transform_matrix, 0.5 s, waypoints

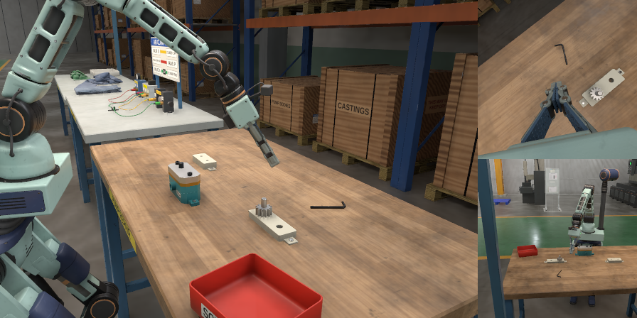R 654 -117 122, 51 -10 -86, -18 -98 1, 0. Base. Camera 373 -1008 431, 20 93 -31, 98 -21 0
matrix: 0.843 -0.180 0.507 0.654 -0.150 -0.984 -0.099 -0.117 0.517 0.007 -0.856 0.122; gripper: 0.000
base: 0.000 0.000 0.000

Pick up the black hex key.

matrix: 0.844 -0.180 0.506 0.691 -0.151 -0.984 -0.097 -0.136 0.515 0.005 -0.857 0.124; gripper: 0.018
